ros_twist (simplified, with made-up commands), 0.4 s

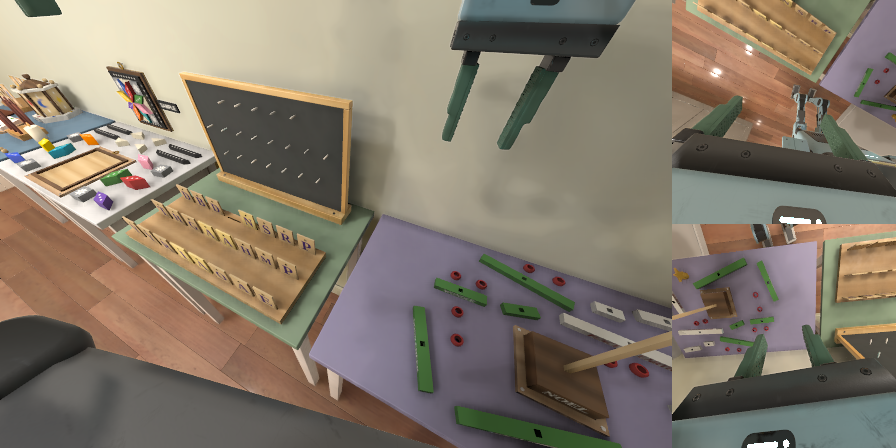R 475 -86 437, -8 1 -100, 12 99 0, 50. L 372 344 548, 0 0 -100, 0 -100 0, 110. Base. Head 13 46. Camera 193 17 550, 68 15 -72, 22 -98 0

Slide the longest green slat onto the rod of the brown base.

right_twist: {linear: {x: -0.169, y: -0.168, z: -0.164}, angular: {x: 0.08, y: 0.25, z: -0.43}}
right_gripper: {position: 0.039}
left_twist: {linear: {x: 0.000, y: 0.000, z: 0.000}, angular: {x: 0.00, y: 0.00, z: 0.00}}
left_gripper: {position: 0.110}
cmd_vel: {linear: {x: 0.000, y: 0.000}, angular: {z: 0.000}}
head: {pan: 0.00, tilt: 0.00}
